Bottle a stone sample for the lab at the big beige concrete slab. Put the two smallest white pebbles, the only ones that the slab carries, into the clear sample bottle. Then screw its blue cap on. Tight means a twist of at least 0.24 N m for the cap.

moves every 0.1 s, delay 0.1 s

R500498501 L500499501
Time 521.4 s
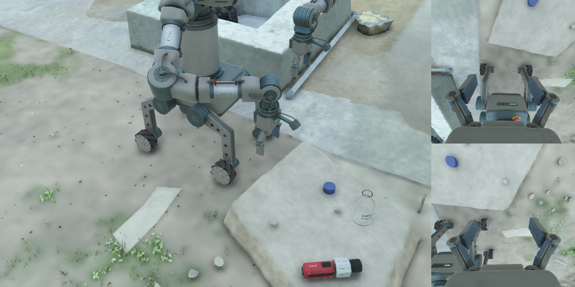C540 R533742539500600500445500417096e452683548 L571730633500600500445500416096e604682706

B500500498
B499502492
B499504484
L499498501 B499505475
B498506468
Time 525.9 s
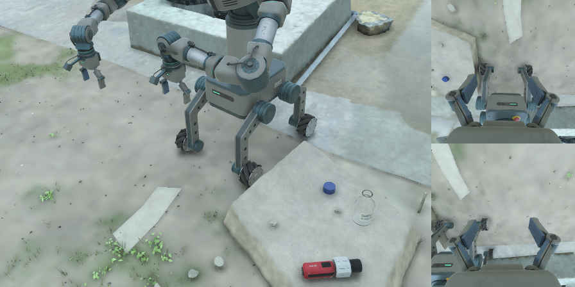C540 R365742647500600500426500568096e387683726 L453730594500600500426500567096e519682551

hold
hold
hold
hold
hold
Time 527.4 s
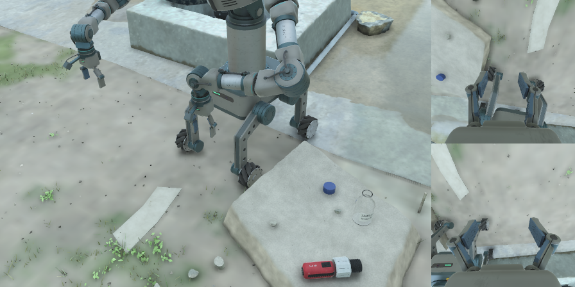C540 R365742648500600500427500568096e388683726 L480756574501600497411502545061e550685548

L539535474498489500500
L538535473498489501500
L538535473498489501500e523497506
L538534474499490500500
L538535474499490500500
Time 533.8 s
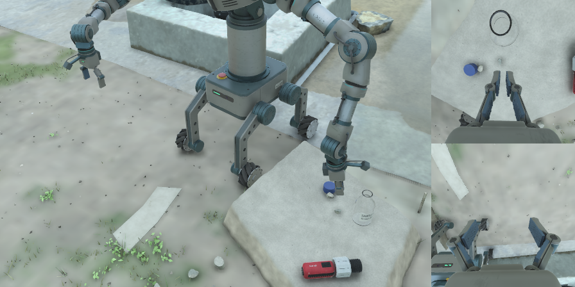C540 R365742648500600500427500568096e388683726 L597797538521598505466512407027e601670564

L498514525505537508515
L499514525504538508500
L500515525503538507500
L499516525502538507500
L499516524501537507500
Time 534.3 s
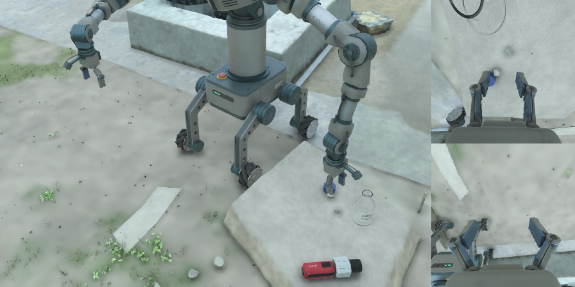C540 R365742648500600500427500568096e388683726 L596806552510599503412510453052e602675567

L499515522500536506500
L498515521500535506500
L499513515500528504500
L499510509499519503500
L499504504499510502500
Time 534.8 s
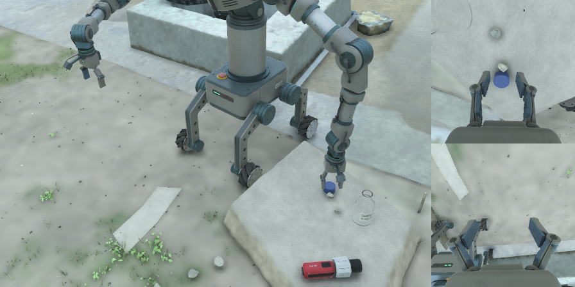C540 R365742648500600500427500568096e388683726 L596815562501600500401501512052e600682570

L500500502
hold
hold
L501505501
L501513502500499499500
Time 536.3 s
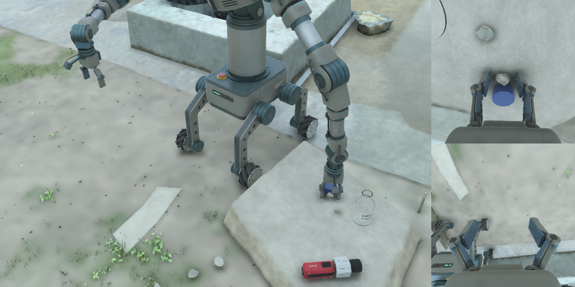C540 R365742648500600500427500568096e388683726 L597829562500600500401500517037e584696568

L500499501500500500463
hold
hold
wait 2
L500493503499500500500
L500488504
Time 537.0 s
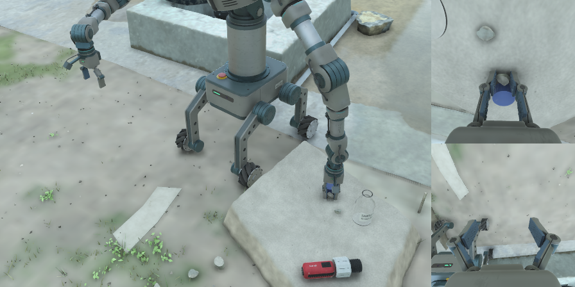C540 R365742648500600500427500568096e388683726 L597829562500600500401500517027e587695569

L501482502498500500500
L500478499497500501500
L503474494495500501500e532478515
L502474495495500501500e523479508
L502473496495500501500
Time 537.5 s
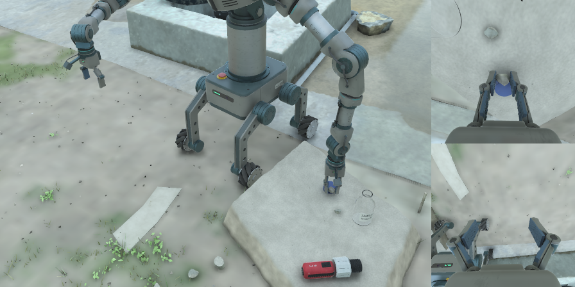C540 R365742648500600500427500568096e388683726 L597819562500600495401501517027e604684576

L508463492494500501500
L513454486492500501500
L518454478491500502500
L523459473491500502500
L528465468492500502500
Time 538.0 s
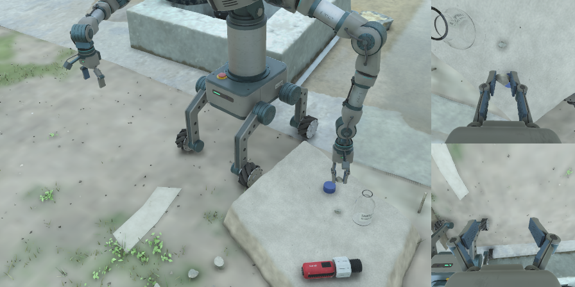C540 R365742648500600500427500568096e388683726 L603798554498598482401501517027e615665579

L531471465492500501500
L533478465491499501500
L532484467491499501500
L523494476493500501500
L512502486496500500500
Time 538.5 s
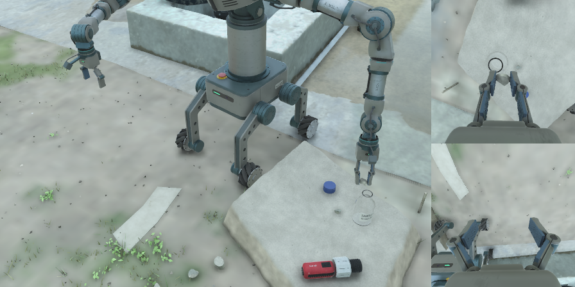C540 R365742648500600500427500568096e388683726 L618786535495595469401500517027e618661582

L505503494
hold
hold
hold
hold
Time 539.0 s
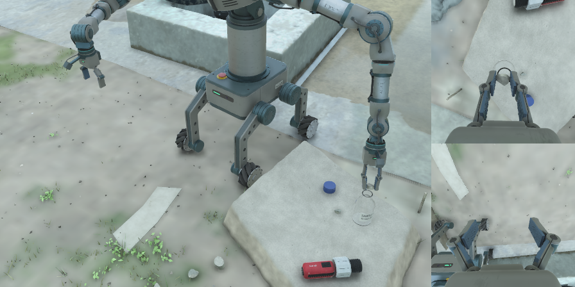C540 R365742648500600500427500568096e388683726 L620788533495594467401501517027e618663582

hold
L501497500
hold
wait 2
L500500502496500501500
L500501502493500502500
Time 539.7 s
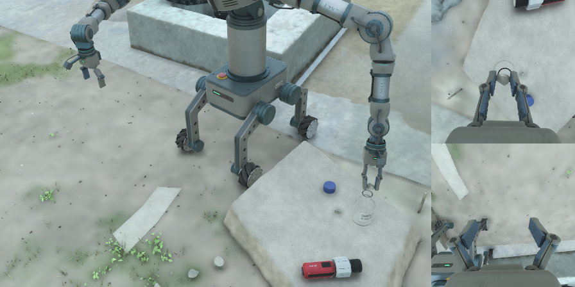C540 R365742648500600500427500568096e388683726 L621788533494594465401500517027e619664584

L501504502489500502500
L501506502487500502500
L502507502489500501500
L501507501493500501525
L500504501496500500500
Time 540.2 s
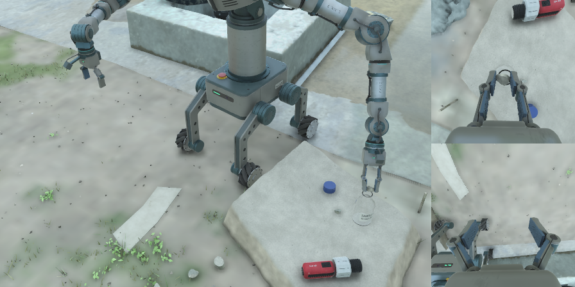C540 R365742648500600500427500568096e388683726 L621792533491586449401500517028e621677602

hold
L500498501500500500500
hold
hold
hold
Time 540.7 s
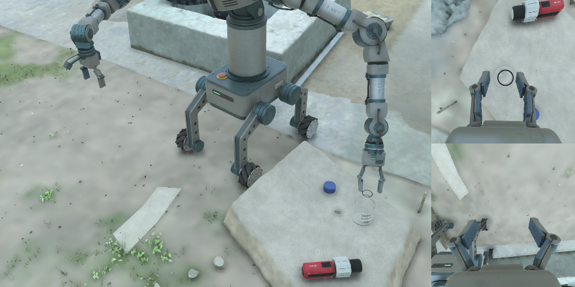C540 R365742648500600500427500568096e388683726 L621792533491585448402500517053e621678604

hold
hold
hold
hold
L496494501502495501500
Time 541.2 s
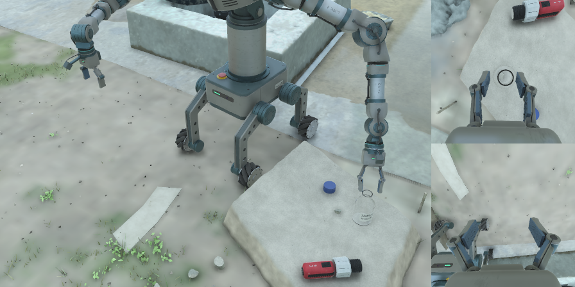C540 R365742648500600500427500568096e388683726 L621792533491585449401500517053e621678604

L490490503505489503500
L479489508508482506500
L469492513510475507500
L465503514512470506500e494489469
L466516514513467506500e487505468
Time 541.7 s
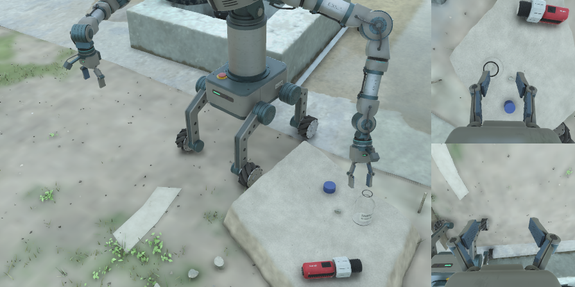C540 R365742648500600500427500568096e388683726 L609790539500592461403491478053e622669594

L475529511512466505500e482523477
L484537508511466503500e478537487
L491539504509467501500e475543494
L494537503508469500500
L496528502506477499500
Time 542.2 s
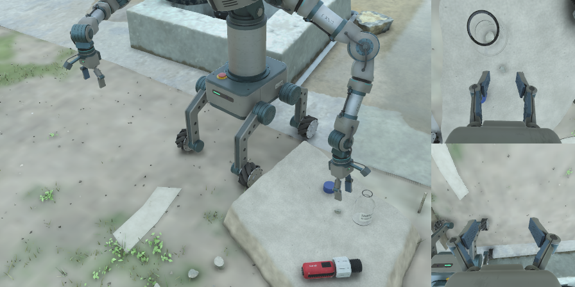C540 R365742648500600500427500568096e387683726 L602810542514598484436497424053e609688588

L497517502503485499500
L499508502501492499500
hold
L501498500500500500500
L500498500
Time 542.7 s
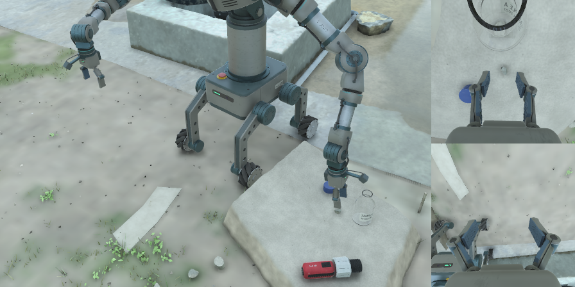C540 R365742648500600500427500568096e387683726 L601815543517598489447500415053e605694589

hold
hold
L499504500
L498512500
L497519500
L498523500500501500500
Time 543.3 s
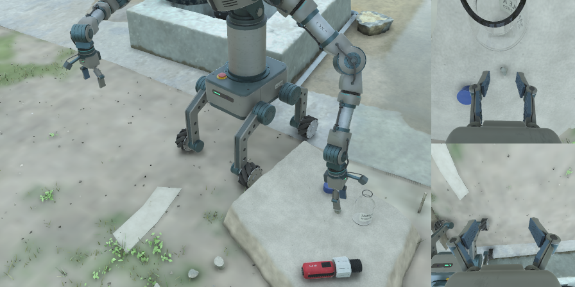C540 R365742648500600500427500568096e387683726 L600819543517598489447500415053e600699590

L498520501
L499513501
L500505500
hold
hold
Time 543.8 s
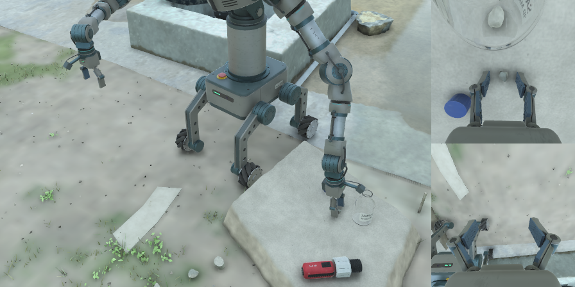C540 R365742648500600500427500568096e387683726 L600828543517598489446500416053e593706590

L500498500500500500460
L500498500500500500460
L500498500500500500460
L500498500500500500460
hold
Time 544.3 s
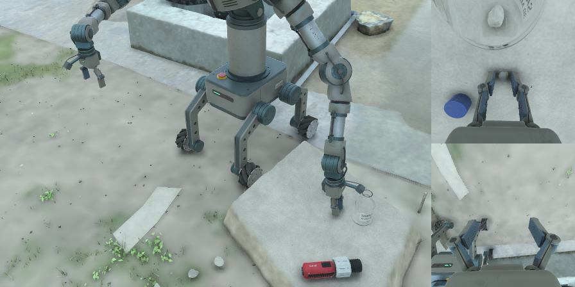C540 R365742648500600500427500568096e387683726 L600828543517598489446500416018e593706590

hold
L500499501
hold
hold
hold
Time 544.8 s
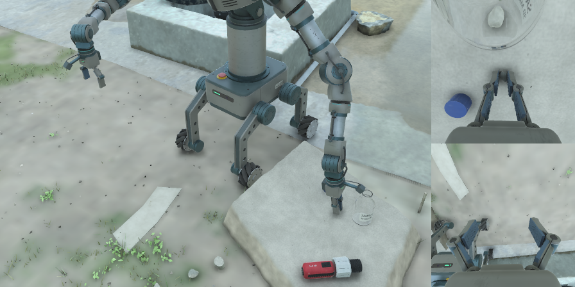C540 R365742648500600500427500568096e387683726 L600827543517598489446500416016e593706590

L500492500498494502500
L501483500496488504500
L502471500495480508500
L502462500493473511500
L504456499493468513500e536463510
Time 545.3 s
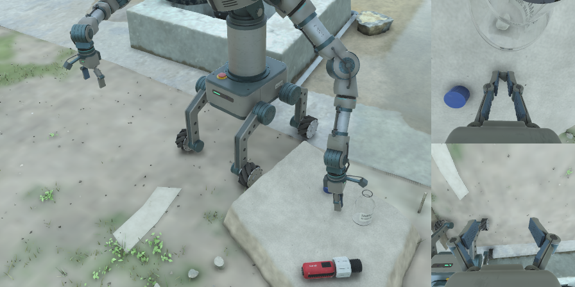C540 R365742648500600500427500568096e387683726 L600819543511598487467491406016e605696593

L507453498493466514500e533461510
L511454497494465515500
L516455497495464516500
L523459496497465517500
L529465494498465517500
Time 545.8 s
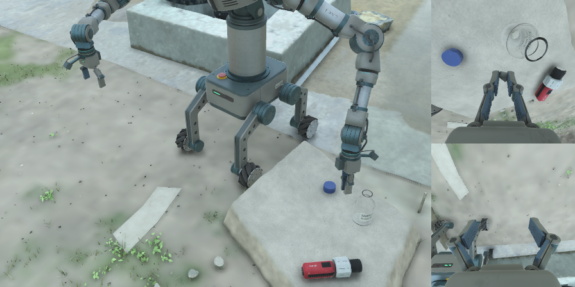C540 R365742648500600500427500568096e388683726 L606795541495598480534482407016e621676600

L535476492498467516500
L537487493499470515500
L530495495500477513500
L519499497500485508500
L510500499500493503500
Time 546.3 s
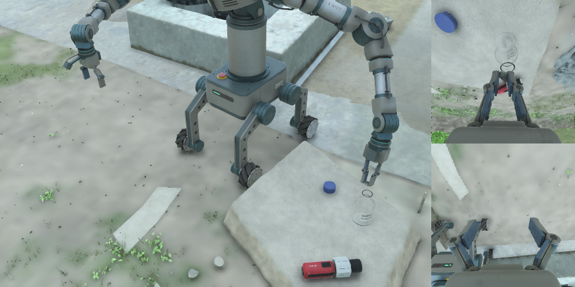C540 R365742648500600500427500568096e388683726 L622787537480594473578499437016e621680608

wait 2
L500498500500500500500
L500498500
hold
L499499500
L496503496499500500500
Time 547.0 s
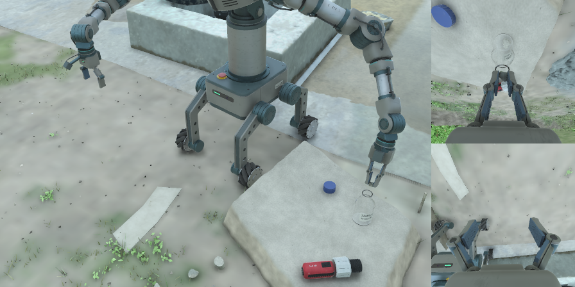C540 R365742648500600500427500568096e388683726 L623787537480594473580500441016e620681608

L493508491
L493511491
L494511494500500500536
L497506498
L499501500
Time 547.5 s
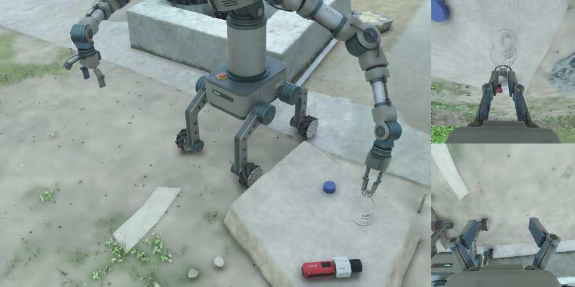C540 R365742648500600500427500568096e388683726 L620793533479594472580500441034e616687605

hold
hold
hold
hold
hold
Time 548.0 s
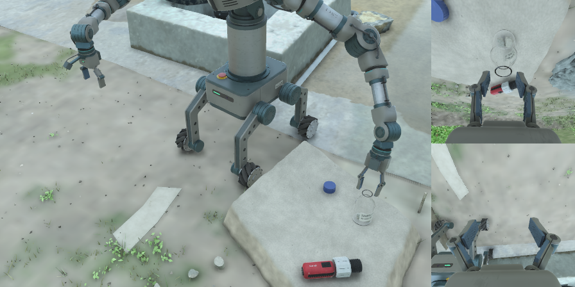C540 R365742648500600500427500568096e388683726 L620793533480594472580500441052e616687605

L497494506500502498503
L492490514501504496510
L484492526503508494500
L476498538505511493508
L471505546506513492500
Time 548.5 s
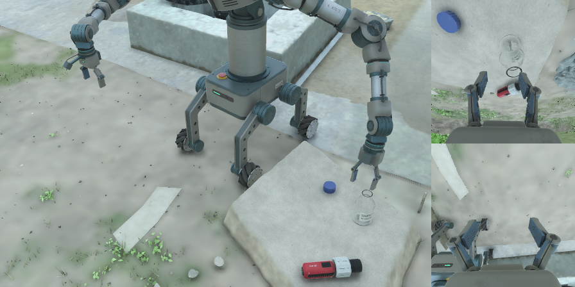C540 R365742648500600500427500568096e388683726 L614791544485596478573496432070e623675606

L470510549507514493500
L470516548507515493500e498511513
L472523545507515493500e491533533
L478532534507514493500e484540522
L483538525508513494500
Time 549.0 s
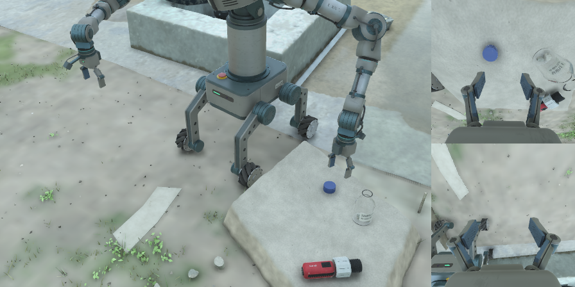C540 R365742648500600500427500568096e388683726 L600803569496600493551496414071e620682614

L491532512506510496500
L497523506504506498500
L499510502502503499500
hold
hold
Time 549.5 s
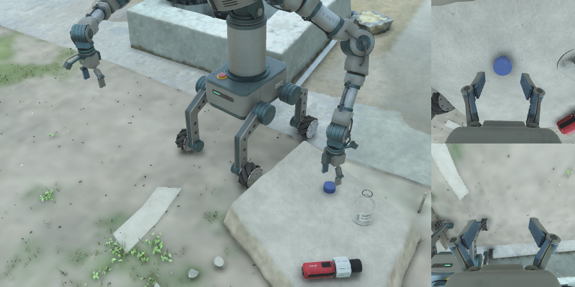C540 R365742648500600500427500568096e388683726 L597814572500600500542500409071e614692611

L501499500
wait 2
L500498500
hold
L500502500
L500510501
L500518502
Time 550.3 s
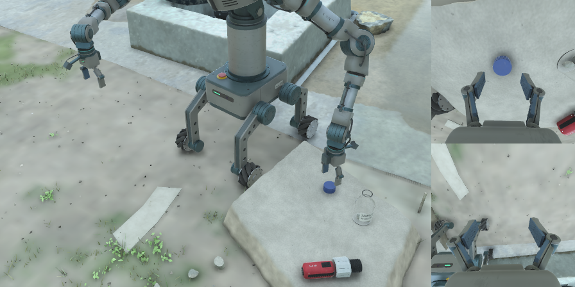C540 R365742648500600500427500568096e388683726 L598815572500600499542500409071e613693611

L499525501
L499525500500501500500
L500518500
L500509500
L500503500
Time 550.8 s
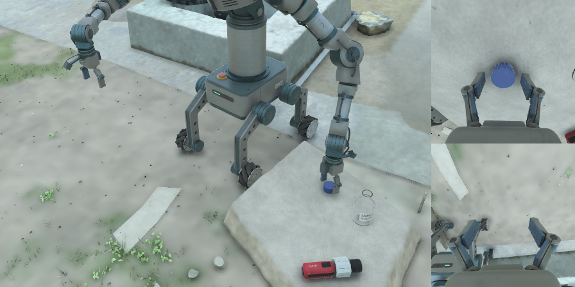C540 R365742648500600500427500568096e388683726 L598827573500600500542500409071e605703610

hold
hold
L500499500500500500460
L500499500500500500460
L500498500500500500460
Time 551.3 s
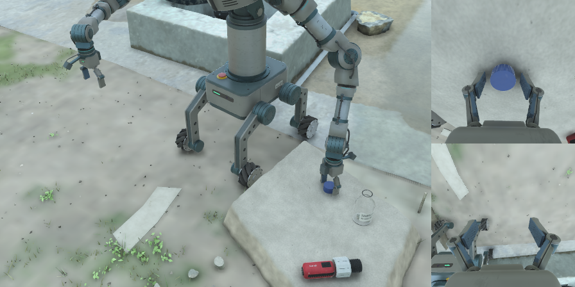C540 R365742648500600500427500568096e388683726 L598828572500600500541500409055e605703610

L500498500500500500460
L500499500500500500490
L500499500500500500490
L500499501500500500490
hold
hold
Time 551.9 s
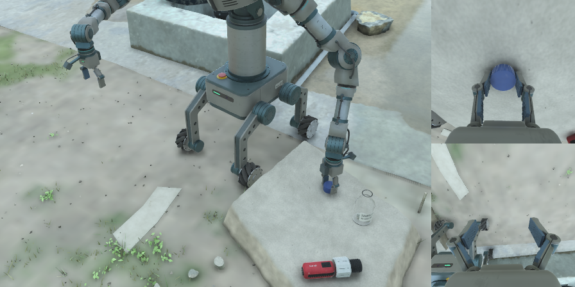C540 R365742648500600500427500568096e388683726 L598828572500600500541500409046e605703610

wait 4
L500499499
hold
hold
hold
L500491500499499501500
L501481499498499502500
L506468495497498504500e525472501
L510457490496497506500e530462497
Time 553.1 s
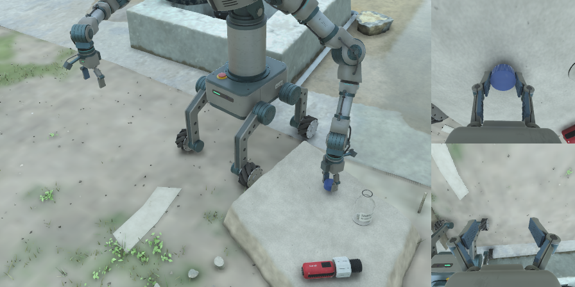C540 R365742648500600500427500568096e388683726 L598820571497600497543499410046e611696611

L515452484496497507500
L520453477496497507500
L526458471496496508500
L530463467496496508500
L533469464495497507500
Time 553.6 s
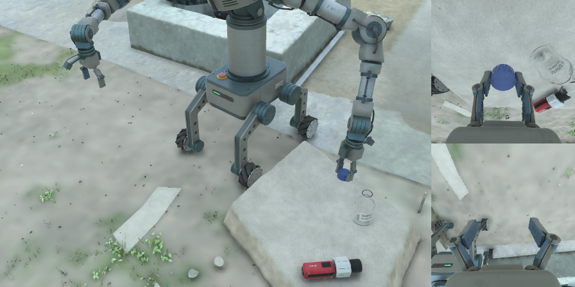C540 R365742648500600500427500568096e388683726 L609797558484598490549499413046e622676607

L534473463495497507500
L533478464496496507500
L531482466496497506500
L524487474497498505500
L516491483498498503500
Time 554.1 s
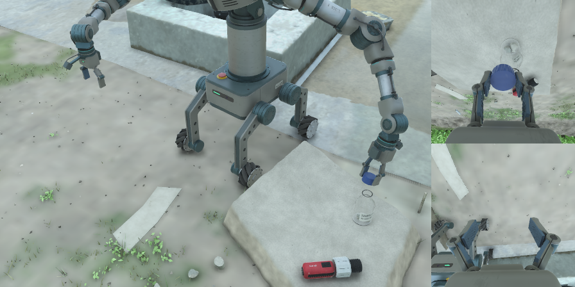C540 R365742648500600500427500568096e388683726 L625786539473595483553500415046e619682605

L507495492
L502498498499500500500
hold
hold
hold
L496507498
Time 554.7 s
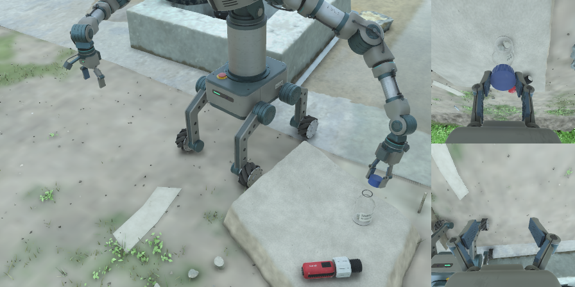C540 R365742648500600500427500568096e388683726 L627786537472594482554500416046e618683604

L492515495
L492516495
L493512496
L494507496
L494502496
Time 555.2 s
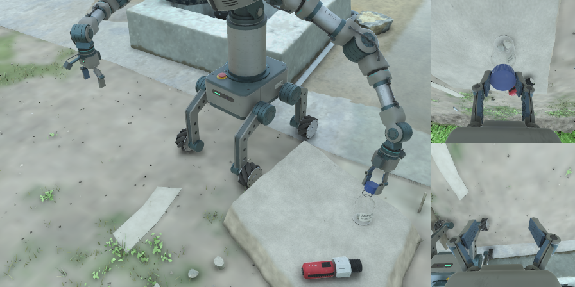C540 R365742648500600500427500568096e388683726 L623793535472594482554500416046e613690600

L495499497
L495498497
L496498498
L497498498501500499500
L497499498504500494500
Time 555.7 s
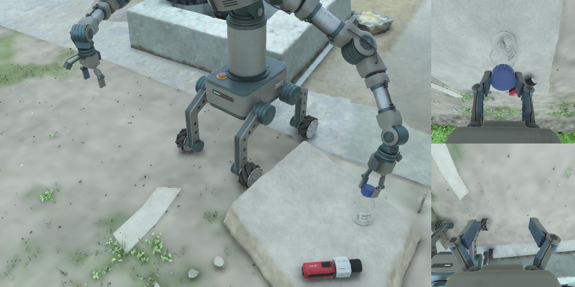C540 R365742648500600500427500568096e388683726 L621794533472594482554500416046e613689599

L497499498508500489500
L497500498510500486500
L498500499510500486500
L498501499508500488500
L499502500506500491500
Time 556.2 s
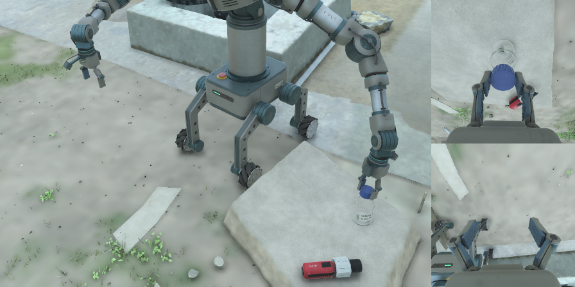C540 R365742648500600500427500568096e388683726 L619795532494600496554500416046e613683589

L500501501503500495500
hold
hold
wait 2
L500497500
hold
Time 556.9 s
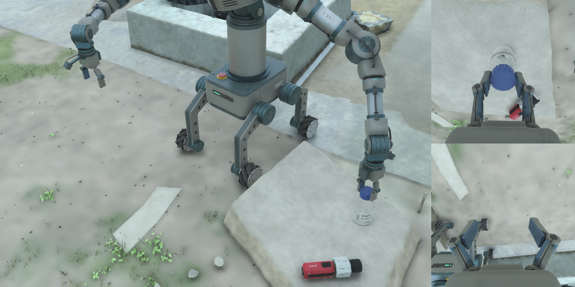C540 R365742648500600500427500568096e388683726 L619796532501600500554500416046e612683587

L499497500
hold
hold
hold
L501500501
L502503502
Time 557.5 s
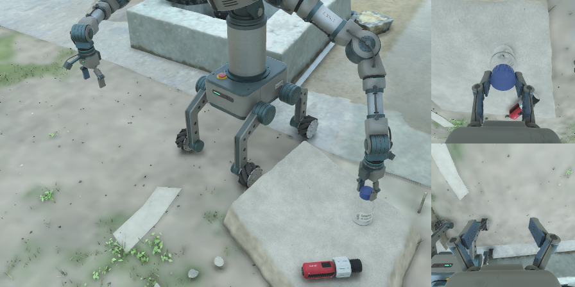C540 R365742648500600500427500568096e388683726 L619796532500600500554500416046e612683587

L502505502
L501504502
L500503501
L500505501
hold
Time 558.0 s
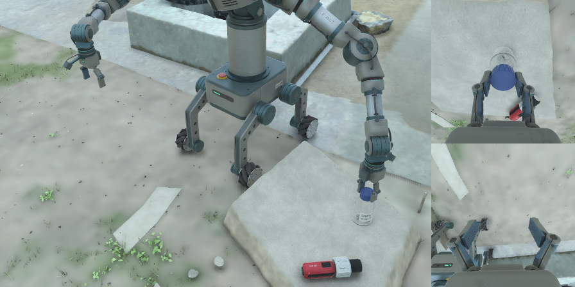C540 R365742648500600500427500568096e388683726 L620797532500600500554500416046e610686587

hold
hold
L500505502500522500500
L500505502500544500500
L500505502500552500500
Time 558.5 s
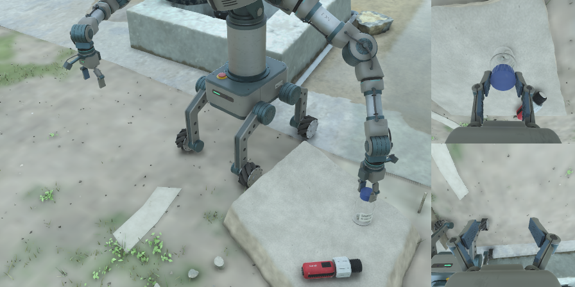C540 R365742648500600500427500568096e388683726 L620797532500600500525500403046e610686587

L500506502500552500500e496503497
L500506502500552500500
L500506502500553500500
L500506502500553500500
L501506501501552500500
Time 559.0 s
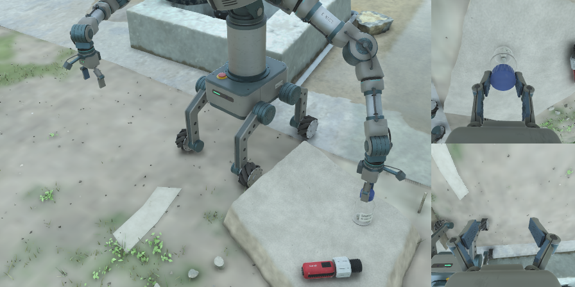C540 R365742648500600500427501568096e388683726 L620798533501600499434500425046e610685587

L501506501501552500500
L500506502500553500500
L500506502500553501500
L501506501500552501500
L500506501500553500500
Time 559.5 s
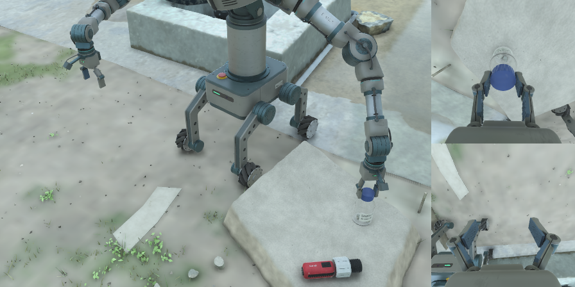C540 R365742648500600500427501568096e388683726 L620798533500600500401500513046e610686587

L500506501500552500500
L500506501501553500500
L500506501501553500500e496504496
L500506501500553501500e496504497
L500506501500552501500
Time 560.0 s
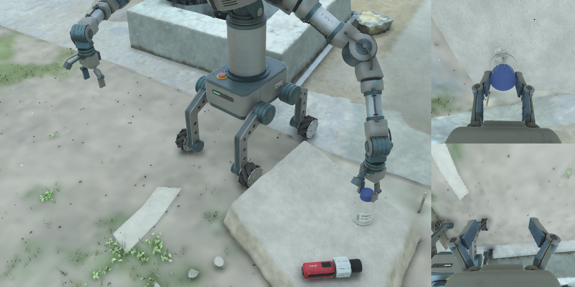C540 R365742648500600500427501568096e388683726 L620798532500600500456500590046e610686587

L500506501500552500500
L500506502500552500500
L500506501500552500500
L500506501501553500500
L499506501501552500500
